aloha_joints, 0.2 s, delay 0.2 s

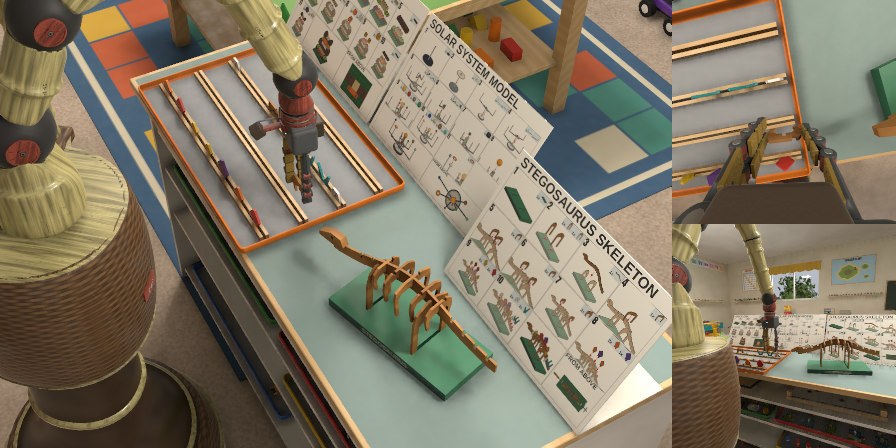R joints -32 24 24 108 0 23 3, 451 262 100, 0 0 -100, 48 -88 0, 55. Torso joints 246. Camera 744 -1068 1466, -11 67 -74, 99 16 -1
[-0.552, 0.419, 0.415, 1.893, 0.008, 0.404, 0.048, 0.41, 0.246]

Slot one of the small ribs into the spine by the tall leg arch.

[-0.395, 0.392, 0.357, 1.848, 0.003, 0.545, 0.127, 0.34, 0.246]
